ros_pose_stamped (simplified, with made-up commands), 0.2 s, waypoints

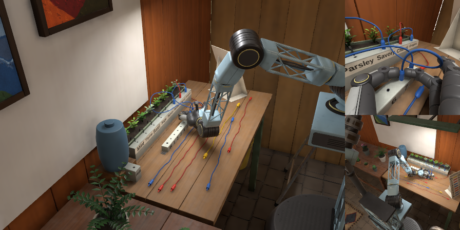R 795 -4 852, 67 -72 -20, -73 -68 0, 6, tips 0 -17 157, 30 97 175, 0 12 159, -30 97 175. Base. Camera 168 1403 1750, 40 -76 -51, -90 -44 -3
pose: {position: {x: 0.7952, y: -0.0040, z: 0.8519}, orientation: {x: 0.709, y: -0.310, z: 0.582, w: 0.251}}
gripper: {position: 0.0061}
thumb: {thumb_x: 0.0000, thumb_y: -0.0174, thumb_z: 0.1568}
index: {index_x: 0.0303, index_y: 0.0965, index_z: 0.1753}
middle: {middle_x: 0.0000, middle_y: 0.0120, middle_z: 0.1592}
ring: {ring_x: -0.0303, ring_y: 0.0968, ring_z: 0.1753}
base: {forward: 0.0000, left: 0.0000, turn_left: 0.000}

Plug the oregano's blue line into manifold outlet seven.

pose: {position: {x: 0.7932, y: -0.0030, z: 0.8518}, orientation: {x: 0.708, y: -0.308, z: 0.583, w: 0.253}}
gripper: {position: 0.0127}
thumb: {thumb_x: 0.0000, thumb_y: -0.0215, thumb_z: 0.1573}
index: {index_x: 0.0303, index_y: 0.1193, index_z: 0.1609}
middle: {middle_x: 0.0000, middle_y: 0.0181, middle_z: 0.1593}
ring: {ring_x: -0.0303, ring_y: 0.1178, ring_z: 0.1625}
base: {forward: 0.0001, left: 0.0000, turn_left: 0.000}
